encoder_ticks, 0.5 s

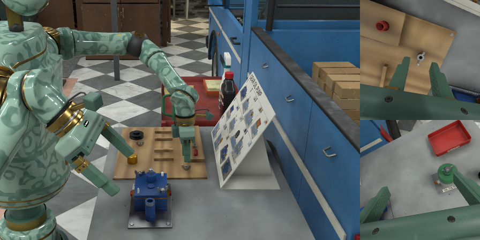R joints -5 61 53 141 120 -127 -98, 352 -431 345, 68 -2 -73, -15 -98 -12, 110. L joints 92 28 -114 86 -114 75 44, 510 156 55, 4 1 -100, 9 -100 0, 35. Torso joints 380. Base. Camera 438 -1152 763, 3 91 -40, 100 -3 1
1992,2743,2651,3649,3417,607,931,110,3098,2361,753,3021,747,2904,2548,35,380,0,0,2048

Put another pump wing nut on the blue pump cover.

1993,2741,2650,3649,3415,607,929,110,3078,2352,761,2994,753,2917,2636,35,380,0,0,2048
